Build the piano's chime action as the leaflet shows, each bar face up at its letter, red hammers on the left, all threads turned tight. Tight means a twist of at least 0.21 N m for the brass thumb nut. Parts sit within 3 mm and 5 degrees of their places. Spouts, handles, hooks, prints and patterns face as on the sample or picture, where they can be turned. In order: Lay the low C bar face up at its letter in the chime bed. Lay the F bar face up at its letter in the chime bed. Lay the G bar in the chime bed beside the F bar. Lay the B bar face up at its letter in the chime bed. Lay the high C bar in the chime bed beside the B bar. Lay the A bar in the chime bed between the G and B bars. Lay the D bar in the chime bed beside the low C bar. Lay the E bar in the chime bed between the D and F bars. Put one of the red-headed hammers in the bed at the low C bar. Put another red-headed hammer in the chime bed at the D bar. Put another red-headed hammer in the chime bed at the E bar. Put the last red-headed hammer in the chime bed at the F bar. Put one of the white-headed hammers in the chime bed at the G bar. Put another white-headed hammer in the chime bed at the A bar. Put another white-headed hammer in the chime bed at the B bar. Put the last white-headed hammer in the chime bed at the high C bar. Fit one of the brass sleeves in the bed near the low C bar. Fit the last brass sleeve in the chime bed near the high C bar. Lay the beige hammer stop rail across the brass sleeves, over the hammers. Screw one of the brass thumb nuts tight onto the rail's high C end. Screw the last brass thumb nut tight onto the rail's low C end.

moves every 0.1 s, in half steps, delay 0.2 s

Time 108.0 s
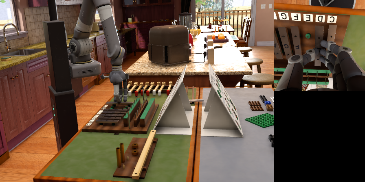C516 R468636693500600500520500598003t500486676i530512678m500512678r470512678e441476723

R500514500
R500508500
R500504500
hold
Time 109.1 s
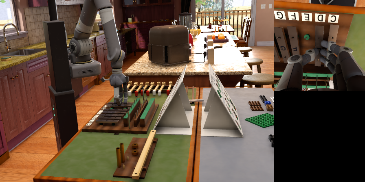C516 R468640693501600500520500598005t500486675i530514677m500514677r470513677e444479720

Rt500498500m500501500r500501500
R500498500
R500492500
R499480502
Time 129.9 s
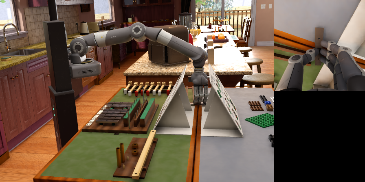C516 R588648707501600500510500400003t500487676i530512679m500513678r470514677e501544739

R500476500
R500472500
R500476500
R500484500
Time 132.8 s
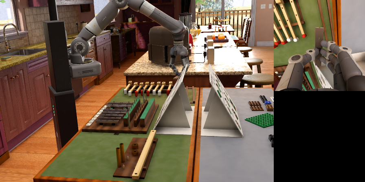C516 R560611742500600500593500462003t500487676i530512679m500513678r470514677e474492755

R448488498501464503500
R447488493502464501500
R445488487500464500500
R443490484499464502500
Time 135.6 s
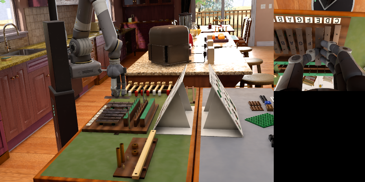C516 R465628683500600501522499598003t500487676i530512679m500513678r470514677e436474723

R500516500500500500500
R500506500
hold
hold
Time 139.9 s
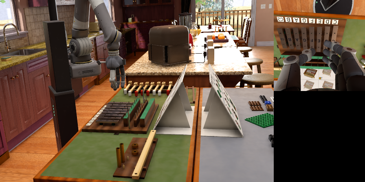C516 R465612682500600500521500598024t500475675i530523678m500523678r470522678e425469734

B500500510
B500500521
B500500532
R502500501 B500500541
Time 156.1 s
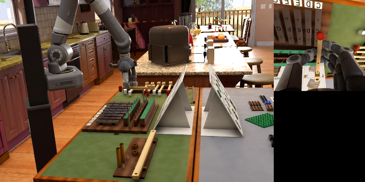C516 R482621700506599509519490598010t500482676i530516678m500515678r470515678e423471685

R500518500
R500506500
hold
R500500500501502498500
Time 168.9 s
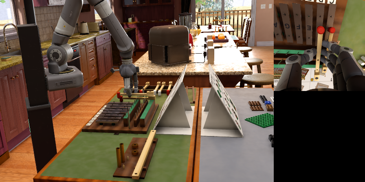C516 R484626689503600506517494598011t500480676i530515678m500514678r470513678e429474682

hold
hold
R500506500
R499514497
R499518497
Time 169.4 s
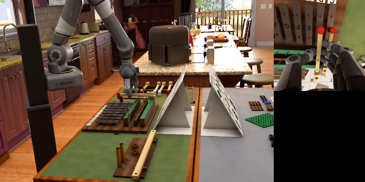C516 R484626689503600506517494598011t500480676i530515678m500514678r470513678e429474682

R500520500
R500520500
R500520500
R500516500
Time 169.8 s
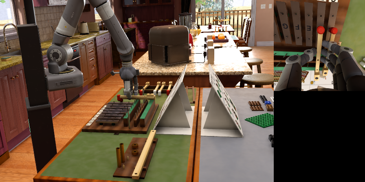C516 R484630689503600506517494598011t500480676i530515678m500514678r470513678e432475681

R500510500
R499504502
R499502502
hold
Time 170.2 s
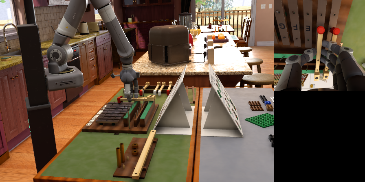C516 R484633689503600506517494598011t500480676i530515678m500514678r470513678e436477681

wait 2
Rt500502500i500499500m500499500r500498500
Rt500501500i500499500m500499500r500499500
Rt500498500i500502500m500502500r500502500
Rt500497500i500503500m500503500r500503500
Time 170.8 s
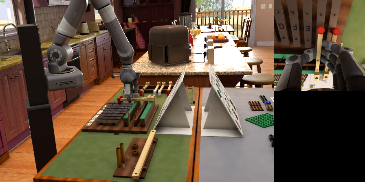C516 R484634689503600506517494598011t500480676i530515678m500514678r470513679e436477681

Ri500503500m500503500r500503500
hold
Rt500501500r500502500
hold
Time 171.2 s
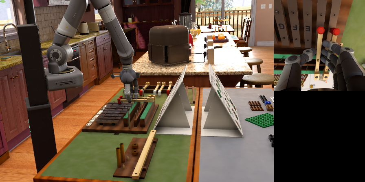C516 R484633689503600506517494598017t500477676i530518678m500517678r470516679e436477681

Rr500502500
R500498500
R500492500r500502500
R500482500i500501500m500502500r500503500
R498464508500496500500
R493444524499490502500
R491444545499480502500
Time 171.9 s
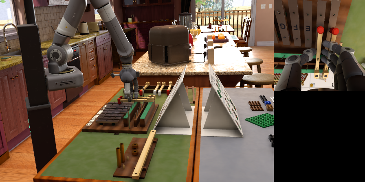C516 R484631689503600506517494598017t500478676i530519678m500518678r470519678e432475681

R490460563497470501500
R490478575497466501500
R493488578500464500500
R494492575500464500500
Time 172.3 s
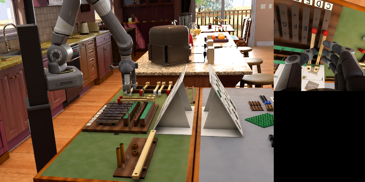C516 R482621698502600505502495600018t500478676i530519678m500519678r470520678e424472685

R498496572499464502500
R502500574499464502500
R504502574500464500500
R507502573502464501500
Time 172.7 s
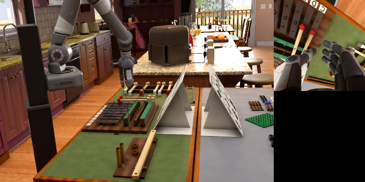C516 R481619717500600504472496596018t500478676i530519678m500520678r470520678e426472690

R510504572502464501500
R515504571500464500500
R516506569500464500500
R518508570502464501500
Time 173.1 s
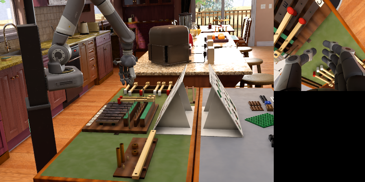C516 R483619731499600504450496586018t500478676i530519678m500520678r470520678e430475694

R523508568502464501500
R528508569500464500500
R529510567500464500500
R532512566502464501500
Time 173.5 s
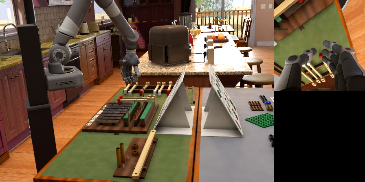C516 R488621748497600503425496566018t500478676i530519678m500520678r470520678e441481700

R537514565502466501500
R540518564502466501500
R540522564502464501500
R538524558502468501500
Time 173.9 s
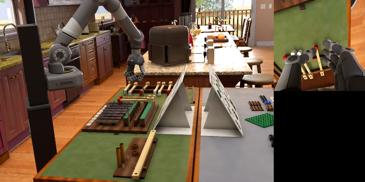C516 R495624763495600502410495544018t500478676i530519678m500520678r470520678e452491707

R534526545501474498500
R523526529501484498500
R511522513503492499500
R503514502
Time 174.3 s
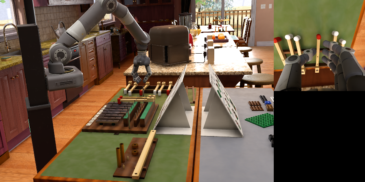C516 R502629773494600501403494524018t500478676i530519678m500520678r470520678e458499711

hold
R500500500
hold
hold
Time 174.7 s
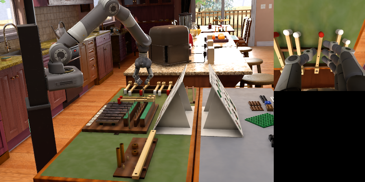C516 R504632775494600502402494520018t500478676i530519678m500520678r470520678e461502713

hold
R499512506498504499500
R497524514498508499500
R497534517499508502500
R500538516500508500500
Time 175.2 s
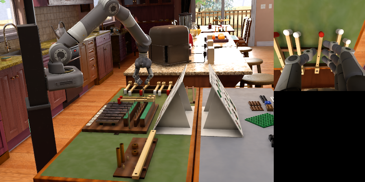C516 R504633776494600501403494522018t500478676i530519678m500520678r470520678e461502713

R500538509500506500500
R498532503
R500522500
R500514500
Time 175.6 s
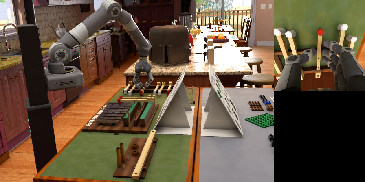C516 R503642779493600501404493528018t500478676i530519678m500520678r470520678e464509718

R500506500
hold
hold
hold
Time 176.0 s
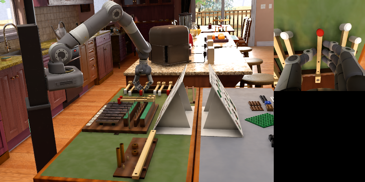C516 R503645779494600501404494527018t500478676i530519678m500520678r470520678e464510718

Rt500505500i500495500m500495500r500495500
Rt500506500m500494500r500494500
Rt500506500i500494500m500494500r500494500
Rt500501500i500499500m500499500r500497500
Rt500504498i500498499m500498499r500498499
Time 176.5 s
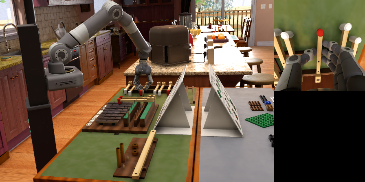C516 R503645779494600501404494527012t500481676i530516678m500516679r470517679e464510718

Rt500506497i500497498m500497498r500497498
hold
R500494500t500507498i500496499m500496499r500496499
R500486500
R500476500
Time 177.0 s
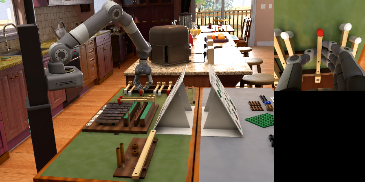C516 R503645779494600501404494527010t500482676i530515678m500515678r470516678e464510718

R500468500
R500470500
R498480499
R500492500
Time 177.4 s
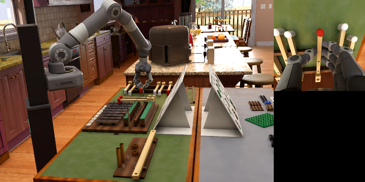C516 R504639779494600501404494527010t500482676i530515678m500515679r470515679e462506717

hold
R500498500
hold
hold
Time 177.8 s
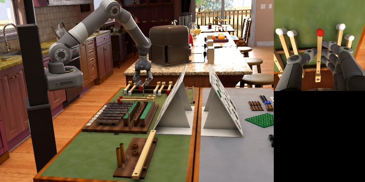C516 R503637779494600501404494527010t500482676i530515678m500515679r470515679e462506717

hold
R498492492500504500500
R496482479501510498500
R491470456501518498500
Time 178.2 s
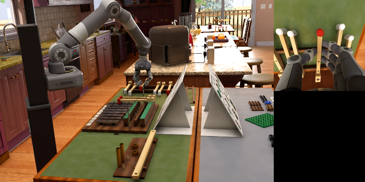C516 R503637779494600501404494528010t500482676i530515678m500515679r470515679e462505717

R486462435500526500500
R482460421500532500500
R480462418498536499500e454442460
R481464416498536499500e452446464
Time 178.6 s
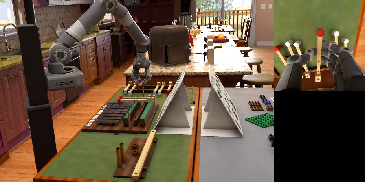C516 R501630768495600502410495543010t500482676i530515678m500515679r470515679e457497711

R480464418500536500500
R481468416500536500500
R481470416500536500500
R480470418499536502500
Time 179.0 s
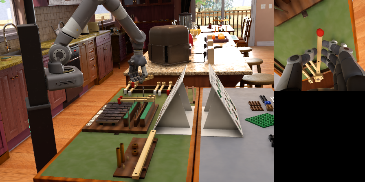C516 R497622749497600503425495566010t500482676i530515678m500515679r470515679e447485701

R481472416499536502500
R481476416500536500500
R481478416500536500500
R481480416500536500500
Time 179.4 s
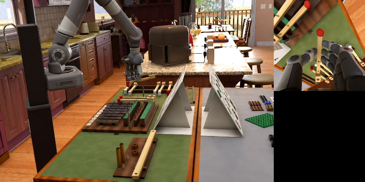C516 R492616731498600504446495584010t500482676i530515678m500515679r470515679e436477693

R481482416500536500500
R481486416500536500500
R481490416499536502500
R480494418501536503500
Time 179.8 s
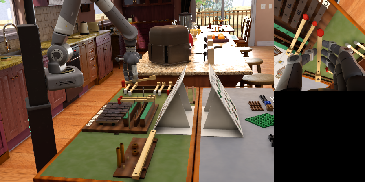C516 R487612710500600505475495597010t500482676i530515678m500515679r470515679e422471687

R481500416502536501500
R481510416500536500500
R481522420500534500500
R483538433500528500500
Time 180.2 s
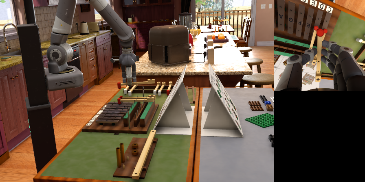C516 R483612691501600506503493600010t500482676i530515678m500515679r470515679e417469683

R488546447500522500500
R493548468500514500500
R497542485500508500500
R498528495
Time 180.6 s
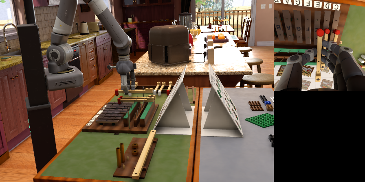C516 R480620680502600507519493598010t500482676i530515678m500515679r470515679e420470680

R499516497
hold
R499502502
hold
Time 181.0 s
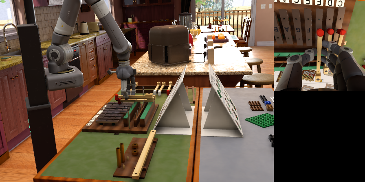C516 R480626679502600507521493597010t500482676i530515678m500515679r470515679e426473677

R500500500
hold
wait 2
R500508500
R499514502
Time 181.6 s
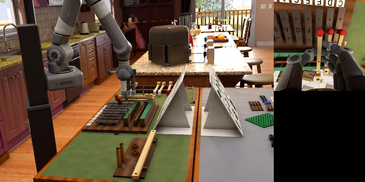C516 R480626679502600507521493598010t500482676i530515678m500515679r470515679e427473677

R499518502
R500520500
R500522500
R500520500
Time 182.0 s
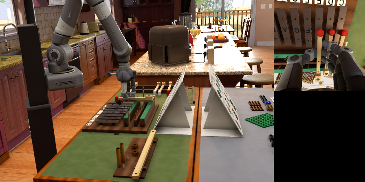C516 R480629679502600507521493598010t500482676i530515678m500515679r470515679e429474677

R500516500
R500510500
hold
hold
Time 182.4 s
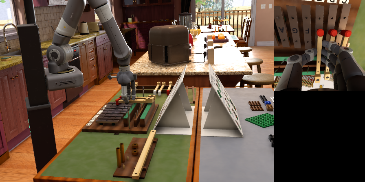C516 R480633679502600507521493597010t500482676i530515679m500515679r470515679e433476676

R499500502
hold
hold
Rt500505498i500498499m500498499r500497499
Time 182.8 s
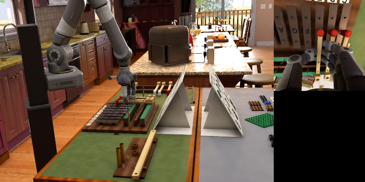C516 R480633679502600507521493597010t500482676i530515679m500515679r470515679e434476676

Rt500502500i500499500m500499500r500499500
Rt500499500i500501500m500501500r500501500
Rt500498500i500502500m500502500r500502500
Rt500497500i500503500m500504500r500504500
Rt500496500i500504500m500504500r500505500
hold
Rt500499499r500502499
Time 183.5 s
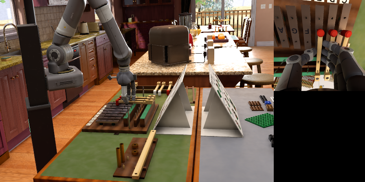C516 R480633679502600507521493598016t500479677i530518679m500518679r470518679e434476676

hold
hold
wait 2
R500496500
R500486500
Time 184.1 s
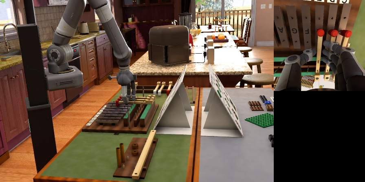C516 R480633679502600507521493598019t500478676i530521679m500520679r470521678e434476676

R500472500i500500499m500500499
R502448508500496500500i500499499r500499500
R504430521500492500500
R509424544498484499500
